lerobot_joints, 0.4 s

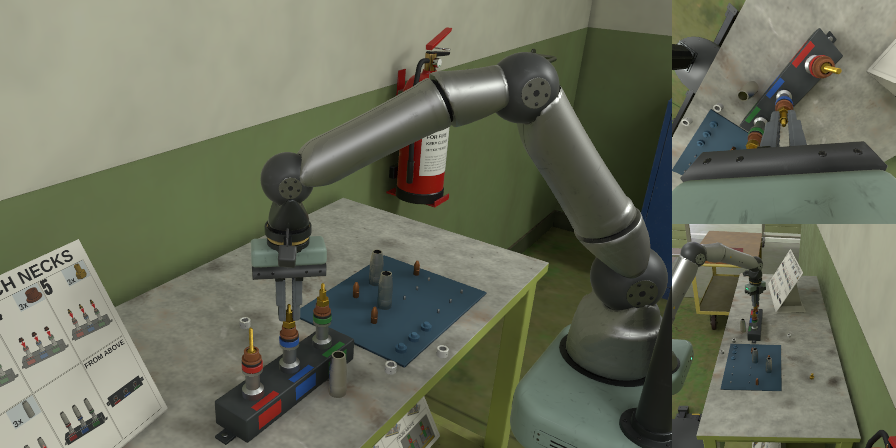R joints -38 30 9 87 -5 64 -88, 439 393 973, 0 0 -100, 69 72 0, 11. Torso joints 462. Base. Camera -137 1035 1525, 55 -72 -42, -79 -61 2
{"j1.pos": -38.4, "j2.pos": 30.1, "j3.pos": 8.8, "j4.pos": 86.6, "j5.pos": -5.0, "j6.pos": 63.9, "j7.pos": -87.8, "grip.pos": 10, "t1.pos": 461.7, "forward.pos": 0.0, "left.pos": 0.0, "turn_left.pos": 0.0}

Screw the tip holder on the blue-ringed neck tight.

{"j1.pos": -46.0, "j2.pos": 29.9, "j3.pos": -1.9, "j4.pos": 86.5, "j5.pos": 1.2, "j6.pos": 63.7, "j7.pos": -41.0, "grip.pos": 0, "t1.pos": 461.8, "forward.pos": 0.0, "left.pos": -0.2, "turn_left.pos": 0.0}
